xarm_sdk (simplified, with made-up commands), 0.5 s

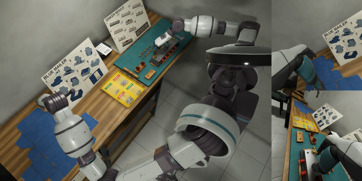R 495 -456 93, 1 1 -100, 69 73 1, 22, tips 22 30 153, 22 89 155, 9 54 93. L 729 371 264, 0 0 -100, -100 0 0, 119, tips 21 13 152, 30 -130 154, 6 -130 154. Base. Camera 91 633 1342, 26 -47 -84, -86 -52 3
right.set_servo_cartesian([495.0, -455.5, 93.5, 179.5, -0.1, 136.7])
right.set_gripper_position(156)
right.move_thumb(21.7, 29.6, 153.2)
right.move_index(22.0, 89.3, 155.1)
right.move_middle(8.8, 54.4, 92.8)
left.set_servo_cartesian([728.7, 371.1, 264.1, 180.0, -0.1, -90.0])
left.set_gripper_position(850)
left.move_thumb(21.4, 13.5, 151.9)
left.move_index(30.0, -129.6, 153.6)
left.move_middle(5.8, -130.1, 154.5)
base.move(0.0, 0.0, 0.0)

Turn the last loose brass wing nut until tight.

right.set_servo_cartesian([464.5, -440.2, 92.5, 179.7, 0.0, 136.7])
right.set_gripper_position(132)
right.move_thumb(21.7, 29.2, 153.2)
right.move_index(23.1, 83.0, 154.1)
right.move_middle(8.4, 54.5, 92.7)
left.set_servo_cartesian([728.4, 371.0, 264.1, 180.0, 0.0, -90.0])
base.move(-0.1, -0.2, 0.0)
